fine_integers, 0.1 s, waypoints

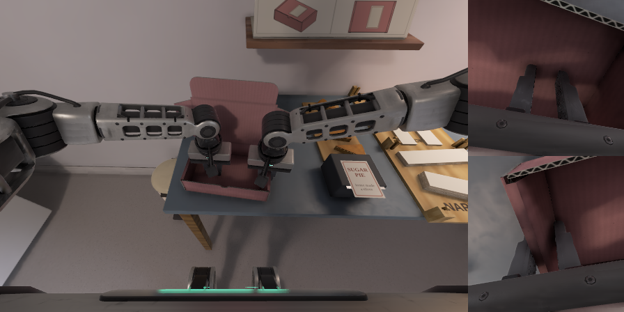R 385 -98 30, 7 -5 -100, 16 99 -4, 21. L 410 64 15, 0 0 -100, 7 100 0, 24. Base. Head 0 53. Camera 112 0 490, 60 0 -80, 0 -100 0
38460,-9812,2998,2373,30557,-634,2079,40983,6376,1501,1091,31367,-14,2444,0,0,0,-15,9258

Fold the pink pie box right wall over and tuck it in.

39260,-10165,2849,2248,27363,-483,789,40762,6670,89,1027,31375,39,2453,-1,-2,3,57,9242
